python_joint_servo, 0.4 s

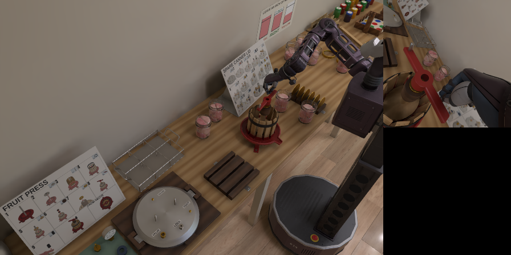R joints 113 19 -103 118 69 -67 85, 443 68 270, 0 1 -100, 92 38 1, 0, tips 13 36 105, 20 42 105, 5 42 105, -8 34 52, -18 33 47. Torso joints 641. Base. Camera 9 1264 1331, 41 -54 -74, -79 -61 0
arm.servo_j([1.978, 0.334, -1.801, 2.067, 1.199, -1.177, 1.483])
arm.gripper.move(0.000)
arm.move_thumb(0.013, 0.036, 0.105)
arm.move_index(0.020, 0.042, 0.105)
arm.move_middle(0.005, 0.042, 0.105)
arm.move_ring(-0.008, 0.034, 0.052)
arm.move_little(-0.018, 0.033, 0.047)
torso.move(0.641)
base.move(0.000, 0.000, 0.000)

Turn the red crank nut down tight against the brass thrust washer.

arm.servo_j([2.133, 0.172, -1.833, 2.242, 1.237, -1.190, 1.815])
arm.move_thumb(0.014, 0.041, 0.103)
arm.move_index(0.019, 0.038, 0.104)
arm.move_middle(0.005, 0.039, 0.104)
arm.move_ring(-0.009, 0.034, 0.052)
arm.move_little(-0.018, 0.034, 0.048)
